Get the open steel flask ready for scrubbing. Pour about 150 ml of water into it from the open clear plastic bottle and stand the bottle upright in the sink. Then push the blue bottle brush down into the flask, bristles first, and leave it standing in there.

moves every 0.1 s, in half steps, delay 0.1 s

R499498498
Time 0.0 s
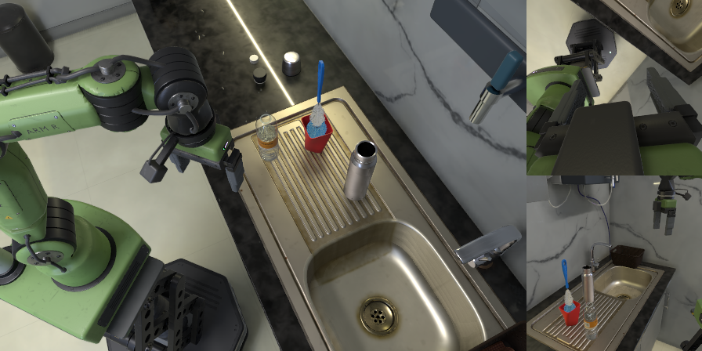C560 R469650335500600500592500461094e405592324

R499502498
R499512498e500514500
R500524500e500530500
R499538498e500544500
R499546498e500546500
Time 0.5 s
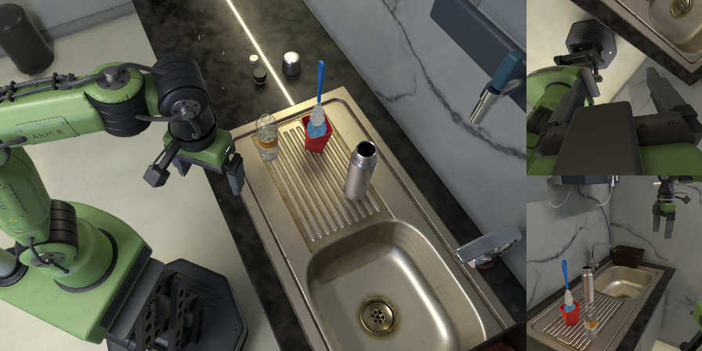C560 R469654335500600500592500461094e405595324

R499552498e498544501
R499546498e498542501
R499540498e500542500
R499536498e500542500
R499538498e500542500
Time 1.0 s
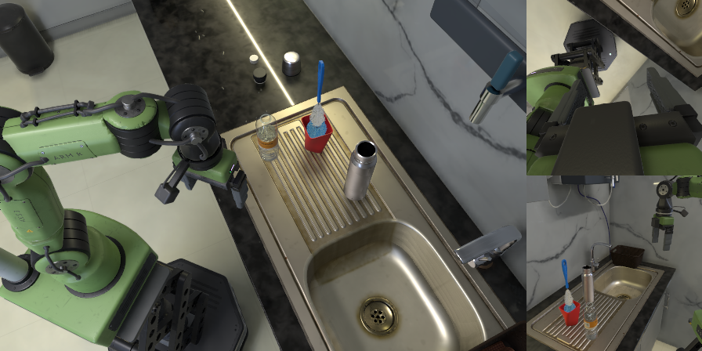C560 R468669335500600500592500461094e405609324

R500538500e500542500
R500538500e500542500
R499538498e500540500
R499538498e500540500
R499538498e499540498
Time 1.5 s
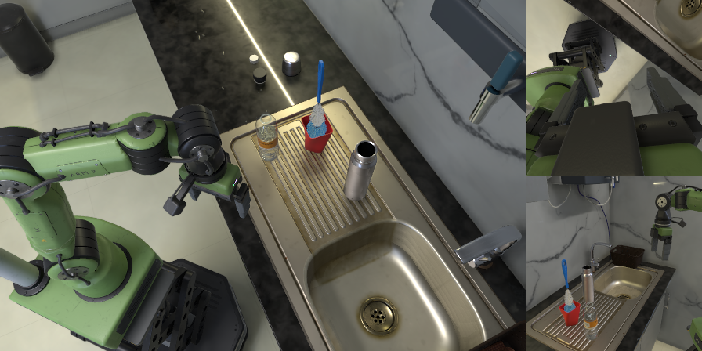C560 R469679335500600500592500461094e405618324

R499538498e499540498
R499532498e500540500
R499522498e502540499
R499512498e502524499
hold
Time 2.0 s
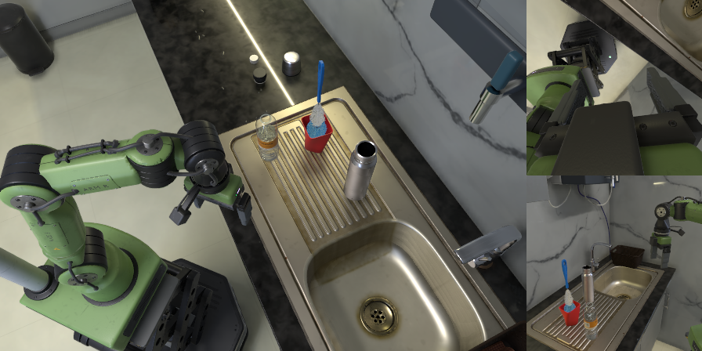C560 R468687335500600500592500461094e405629324

hold
hold
hold
R502506509
R503516523503500498500
R504528545511504494500
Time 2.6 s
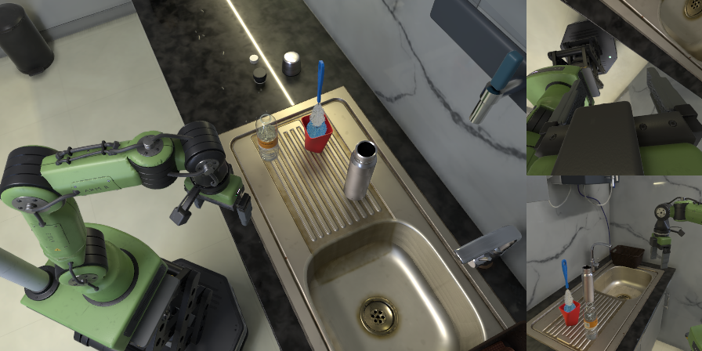C560 R469688336500600500592500461094e405630324

R505538565517506489500
R506544579525508486500
R505546585529508482500
R505544582532508480500
R504540578532510480500
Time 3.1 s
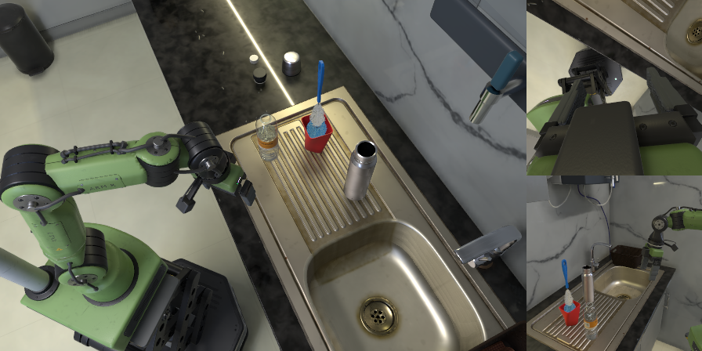C560 R470700356512597519589497455094e403629324

R505538575534510481500
R505538575532508480500
R506538574532508480500
R506536574531510481500
R508538575531510481500
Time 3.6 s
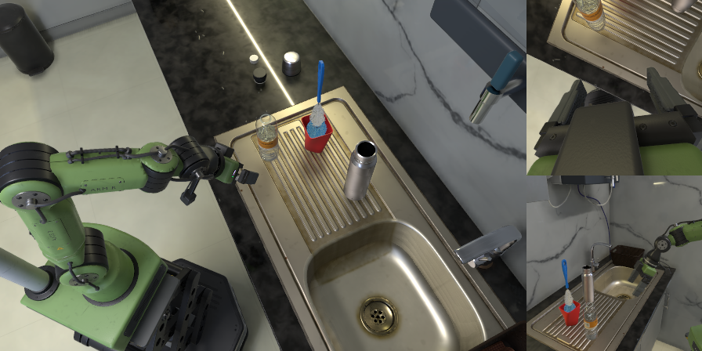C560 R472711376531584544585497447094e404630326

R507540578532510480500
R511544583531510481500
R515546585529508482500
R522546577523506487500e571538549
R526546566515504491500
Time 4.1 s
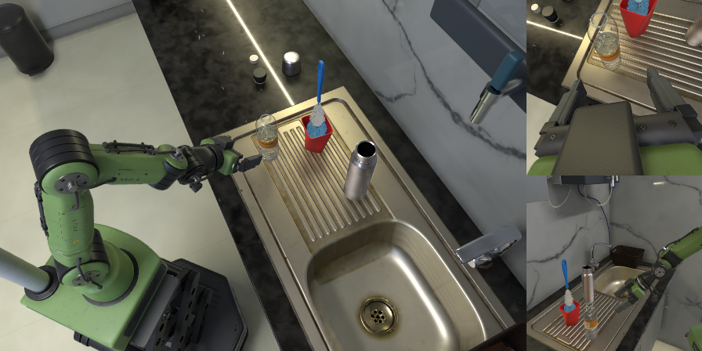C560 R475723398547564561580499439094e418636337

R524534544508502494500
R515520526
R507506509502500499500
hold
hold
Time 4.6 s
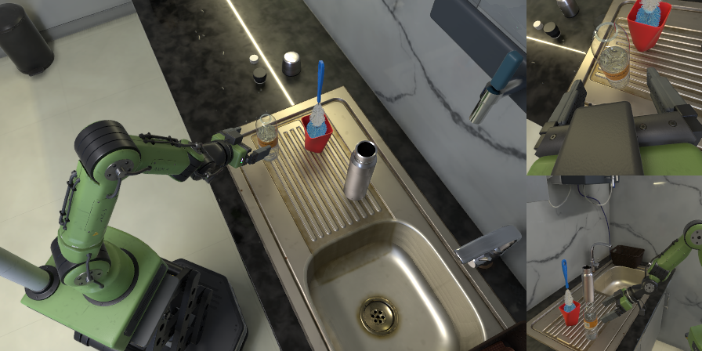C560 R479729407550559564579500438094e425641343

hold
R499500498
R501502502500500500481
R505506506
R515514516
R524524527
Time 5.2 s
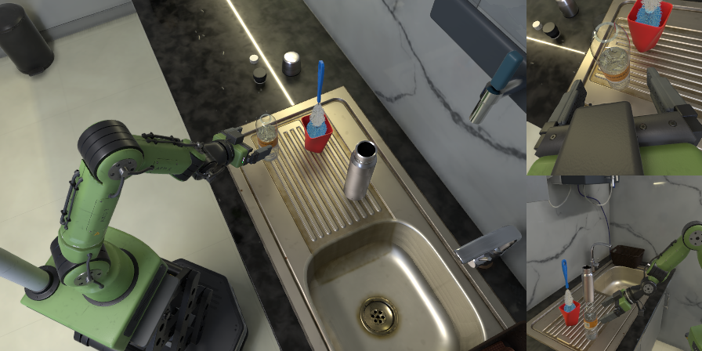C560 R481731409550559564579500438084e427643345

R530532535
R532536538
R530534535
R524526527
R516518521
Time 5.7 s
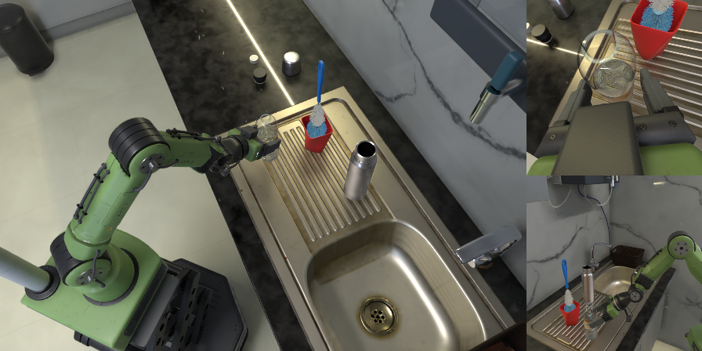C560 R488740418550559564579500438075e434651352

R514514515
R509508508
hold
hold
hold
hold
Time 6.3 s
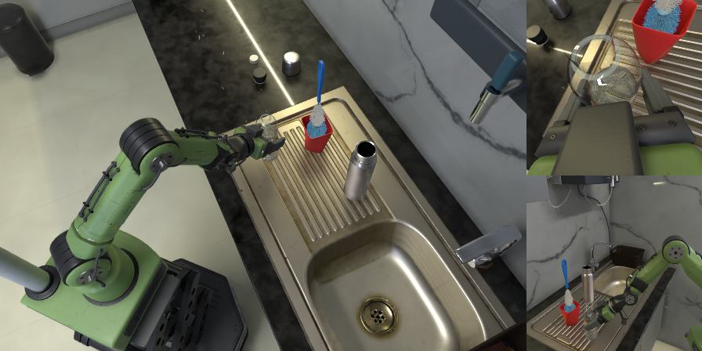C560 R491743421550559564579500438075e437656355

hold
R499494498
hold
R498496497
hold
hold
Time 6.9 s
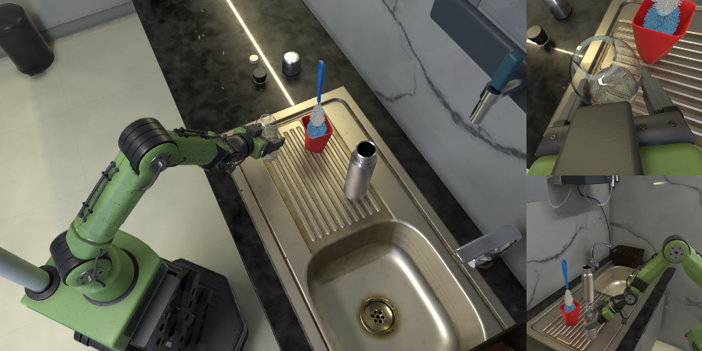C560 R491742421550559564579500438075e436655355

R499498498500500500497
R499498498500500500496
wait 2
R499498498500500500497
hold
R499498498500500500497
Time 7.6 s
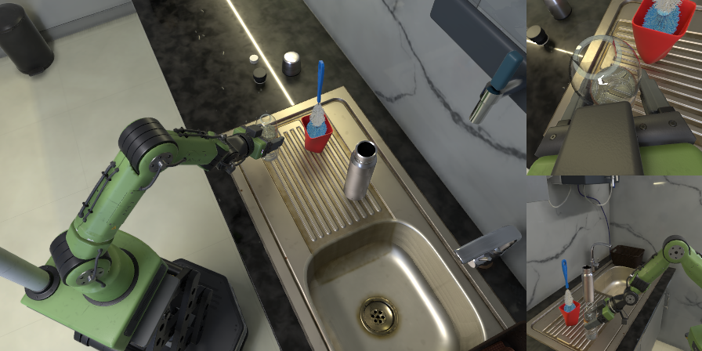C560 R491743421550559564579500438068e436655355

hold
R500496497500500500497
hold
R500496497502500499497
hold
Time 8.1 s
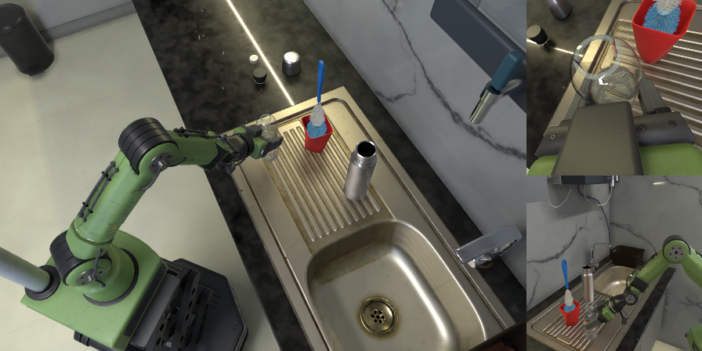C560 R491742421550559564579500438061e436655354

hold
R499498498500500500497
R499496498
R500486497
R505470491
